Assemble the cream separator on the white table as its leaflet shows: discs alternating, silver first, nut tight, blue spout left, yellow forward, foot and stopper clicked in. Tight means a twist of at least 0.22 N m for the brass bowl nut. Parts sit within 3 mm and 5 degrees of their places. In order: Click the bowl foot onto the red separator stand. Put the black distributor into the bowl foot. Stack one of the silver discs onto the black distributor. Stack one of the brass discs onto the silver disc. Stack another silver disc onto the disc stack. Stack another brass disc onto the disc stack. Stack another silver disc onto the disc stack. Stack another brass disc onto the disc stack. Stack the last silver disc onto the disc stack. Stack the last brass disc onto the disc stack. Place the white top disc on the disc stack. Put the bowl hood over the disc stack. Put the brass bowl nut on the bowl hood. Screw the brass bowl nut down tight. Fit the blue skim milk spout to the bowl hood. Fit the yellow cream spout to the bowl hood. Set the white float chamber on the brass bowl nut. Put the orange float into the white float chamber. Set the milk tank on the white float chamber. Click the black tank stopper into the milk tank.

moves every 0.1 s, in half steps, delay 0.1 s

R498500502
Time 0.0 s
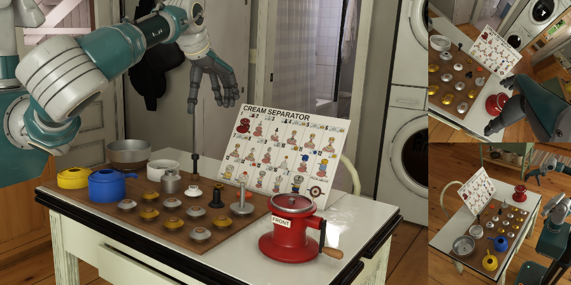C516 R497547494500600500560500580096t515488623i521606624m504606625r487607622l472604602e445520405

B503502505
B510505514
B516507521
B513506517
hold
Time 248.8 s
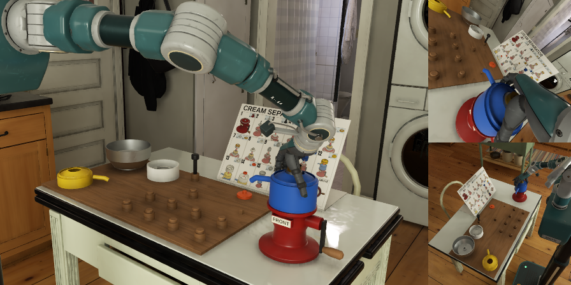C516 R546595498496600507489493599096t493480614i523605619m503611618r484609617l469625583e490506442

R496472499t508489494i499514493m500512493r501508499
R492452501t512487493i499518492m500515492r502512495
R478444510500502502500t514489494i499517492m501514493r503512493
R459448522t517494497i499510495m501508496r502509492
R434464537500504500500t510498499i499505497m501504498r501508493
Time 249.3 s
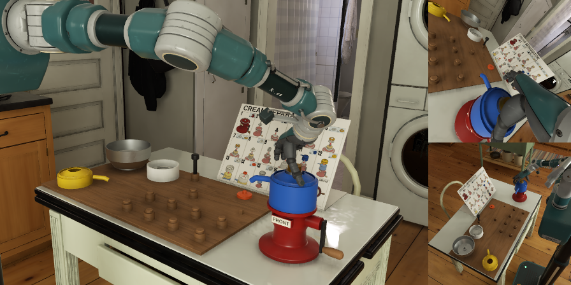C516 R545587499495600507490492599096t505466608i522624611m503626610r486621612l469625583e487505437

R414480551498506500500i499503498m500502499r500507494
R407492556498506500500t500500499
R407500558498506500500t500500499
R407508556498506500500
R407512556500504500500
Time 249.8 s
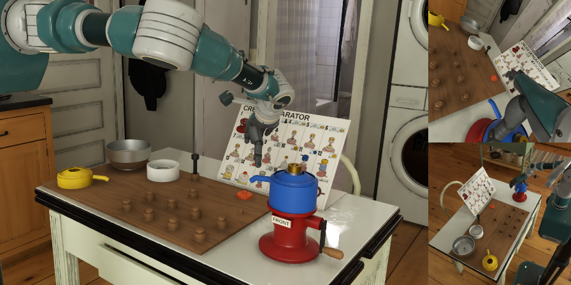C516 R526582511496600506494494600096t514464607i521629608m504630608r487631604l469625583e480504427

R407514556500504500500
R407514558498506500500
R407516558498506500500
R407518558498506498500
R407522556498506498500
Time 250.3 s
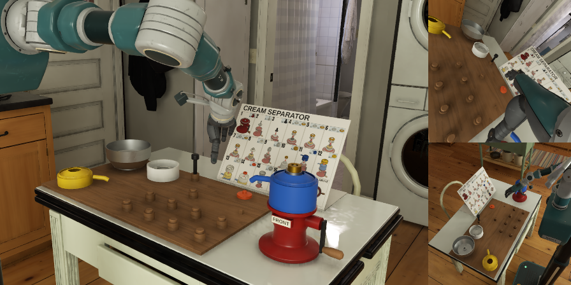C516 R498586528497600505500495600096t515464606i521629607m504630608r487631604l469625583e482503430

R407522556500506500500
R407522556500506500500
R407522556498506498500
R407524556500506498500
R409524558500508500500e533540589
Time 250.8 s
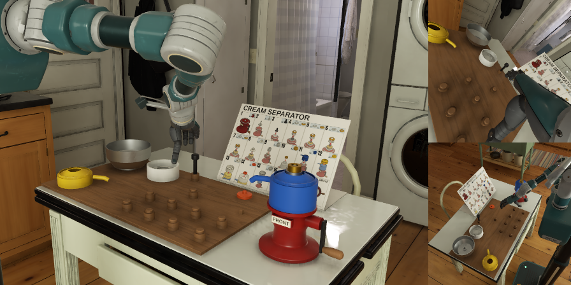C516 R473592543497600503505497600096t515464606i521629607m504630608r487631604l469625583e491508444

R409524556500508500500e529544598
R409524556500506498500
R409526556500506498500
R409526556498506498500
R408526554498504498500
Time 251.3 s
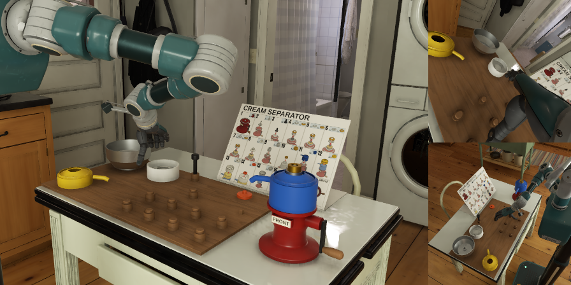C516 R448599558498600503511497599096t515464606i521629607m504630608r487631604l469625583e498522472

R408526554500504500500e473564607
R408528554500506500500e463562607
R408528554500506498500e452562603
R408528554500506498500e443560596
R408528554500506498500e435556590
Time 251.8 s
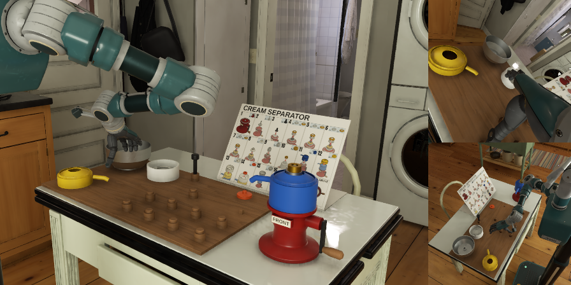C516 R424606573499600502516498599096t515464606i521629607m504630608r487631604l469625583e489541503

R408530554498504498500e428550585
R410530554498504500500e423546576
R410530554500506500500e419540568
R410530554500506498500e414536563
R414528551500504498500e413530557
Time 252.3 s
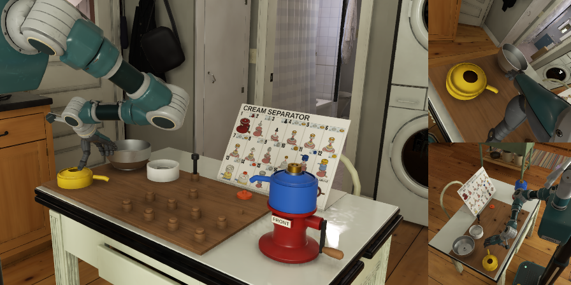C516 R399614588499600500522500598096t515464606i521629607m504630608r487631604l469625583e469554525

R421528547500504500500e417524546
R434524539500504500500e429518534
R448518528e444512525
R466512517502502500500e463508517
R481508510
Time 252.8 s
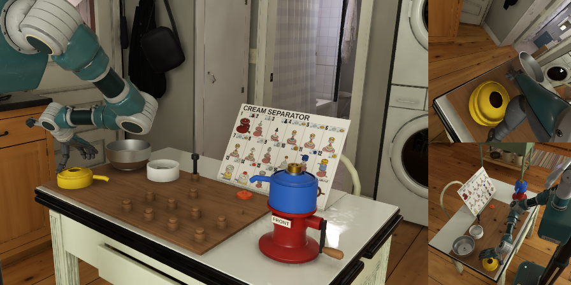C516 R380621600500600499525501597096t515464606i521629607m504630608r487631604l469625583e448560537

R491502504
hold
hold
hold
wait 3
R502502498
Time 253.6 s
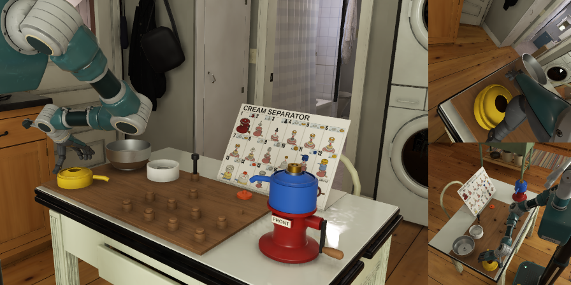C516 R377622601500600500526500597096t515464606i521629607m504630608r487631604l469625583e445561538

R502504498
hold
R500500500
hold
R500502500
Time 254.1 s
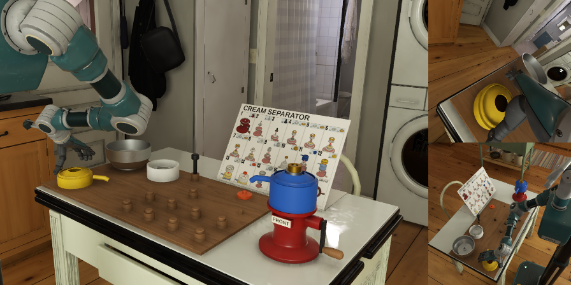C516 R378623601500600500526500597096t515464606i521629607m504630608r487631604l469625583e446561538

R498518498
R497538496
R497540496
R500530498
R498516498
